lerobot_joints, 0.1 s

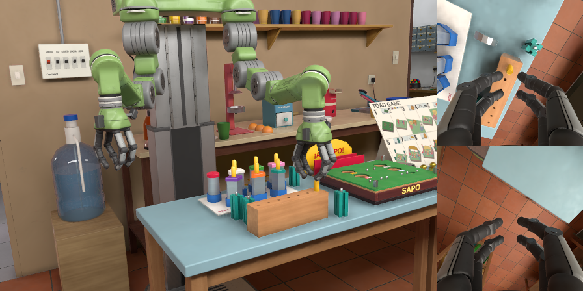R joints 30 -23 89 49 117 152 54, 428 -393 998, 0 0 -100, 84 54 0, 23, tips 18 -19 146, 18 20 147, -18 19 147, -18 -20 147. L joints -10 32 33 35 136 124 -13, 638 103 933, 0 0 -100, 94 35 0, 24, tips 18 20 146, 18 -20 146, -18 -19 146, -18 20 146. Torso joints 764. Base. Camera 1460 -588 1236, -88 43 -20, 45 89 -5
{"right_j1.pos": 29.6, "right_j2.pos": -22.9, "right_j3.pos": 88.5, "right_j4.pos": 48.7, "right_j5.pos": 116.7, "right_j6.pos": 151.7, "right_j7.pos": 54.5, "right_grip.pos": 19, "right_thumb_x.pos": 18.1, "right_thumb_y.pos": -19.4, "right_thumb_z.pos": 146.1, "right_index_x.pos": 18.4, "right_index_y.pos": 20.0, "right_index_z.pos": 146.6, "right_middle_x.pos": -18.4, "right_middle_y.pos": 19.4, "right_middle_z.pos": 146.6, "right_ring_x.pos": -18.4, "right_ring_y.pos": -19.6, "right_ring_z.pos": 146.6, "left_j1.pos": -9.6, "left_j2.pos": 31.6, "left_j3.pos": 33.2, "left_j4.pos": 35.2, "left_j5.pos": 136.5, "left_j6.pos": 124.3, "left_j7.pos": -13.3, "left_grip.pos": 19, "left_thumb_x.pos": 18.4, "left_thumb_y.pos": 19.6, "left_thumb_z.pos": 146.2, "left_index_x.pos": 18.4, "left_index_y.pos": -20.2, "left_index_z.pos": 146.3, "left_middle_x.pos": -18.4, "left_middle_y.pos": -19.4, "left_middle_z.pos": 146.2, "left_ring_x.pos": -18.4, "left_ring_y.pos": 19.6, "left_ring_z.pos": 146.1, "t1.pos": 764.2, "forward.pos": 0.0, "left.pos": 0.0, "turn_left.pos": 0.0}

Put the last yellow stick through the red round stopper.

{"right_j1.pos": 29.5, "right_j2.pos": -22.7, "right_j3.pos": 88.4, "right_j4.pos": 48.5, "right_j5.pos": 116.7, "right_j6.pos": 151.7, "right_j7.pos": 54.5, "right_grip.pos": 19, "right_thumb_x.pos": 18.1, "right_thumb_y.pos": -19.5, "right_thumb_z.pos": 146.1, "right_index_x.pos": 18.4, "right_index_y.pos": 19.7, "right_index_z.pos": 147.0, "right_middle_x.pos": -18.4, "right_middle_y.pos": 19.8, "right_middle_z.pos": 146.8, "right_ring_x.pos": -18.4, "right_ring_y.pos": -19.9, "right_ring_z.pos": 146.7, "left_j1.pos": -9.7, "left_j2.pos": 31.2, "left_j3.pos": 33.3, "left_j4.pos": 35.7, "left_j5.pos": 136.7, "left_j6.pos": 124.0, "left_j7.pos": -13.0, "left_grip.pos": 19, "left_thumb_x.pos": 18.4, "left_thumb_y.pos": 19.7, "left_thumb_z.pos": 146.2, "left_index_x.pos": 18.4, "left_index_y.pos": -20.3, "left_index_z.pos": 146.3, "left_middle_x.pos": -18.4, "left_middle_y.pos": -19.3, "left_middle_z.pos": 145.9, "left_ring_x.pos": -18.4, "left_ring_y.pos": 19.0, "left_ring_z.pos": 145.6, "t1.pos": 764.2, "forward.pos": -0.1, "left.pos": -0.1, "turn_left.pos": 0.0}
